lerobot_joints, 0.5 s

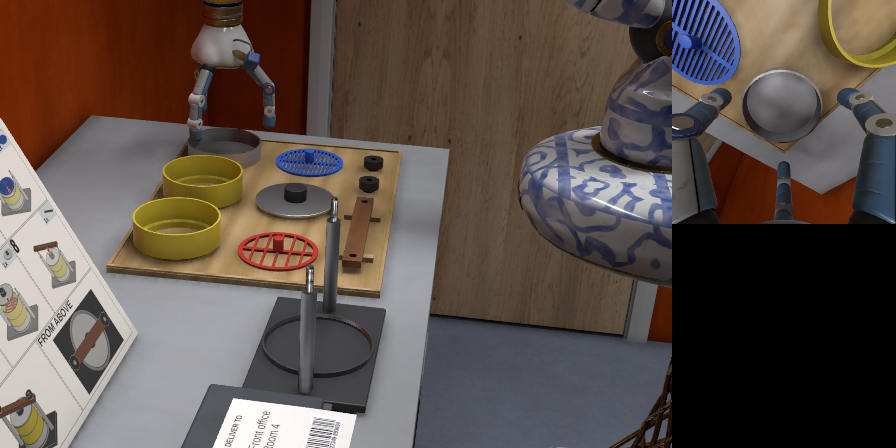R joints 6 63 -11 51 11 67 -26, 676 -112 871, 0 0 -100, 98 19 0, 125, tips 0 -70 147, 61 35 147, -61 35 147. Torso joints 535. Base. Camera 309 1409 1459, 11 -89 -44, -99 -14 5
{"j1.pos": 5.7, "j2.pos": 62.9, "j3.pos": -10.9, "j4.pos": 51.0, "j5.pos": 10.6, "j6.pos": 67.0, "j7.pos": -25.9, "grip.pos": 88, "thumb_x.pos": 0.0, "thumb_y.pos": -70.1, "thumb_z.pos": 147.0, "index_x.pos": 61.1, "index_y.pos": 35.3, "index_z.pos": 146.7, "middle_x.pos": -61.2, "middle_y.pos": 35.3, "middle_z.pos": 146.7, "t1.pos": 535.2, "forward.pos": 0.0, "left.pos": 0.0, "turn_left.pos": 0.0}

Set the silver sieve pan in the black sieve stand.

{"j1.pos": 6.2, "j2.pos": 66.0, "j3.pos": -10.2, "j4.pos": 52.0, "j5.pos": 11.0, "j6.pos": 62.5, "j7.pos": -26.5, "grip.pos": 88, "thumb_x.pos": 0.0, "thumb_y.pos": -70.3, "thumb_z.pos": 147.0, "index_x.pos": 61.7, "index_y.pos": 35.6, "index_z.pos": 146.2, "middle_x.pos": -61.7, "middle_y.pos": 35.7, "middle_z.pos": 146.2, "t1.pos": 535.2, "forward.pos": 0.0, "left.pos": 0.0, "turn_left.pos": 0.0}
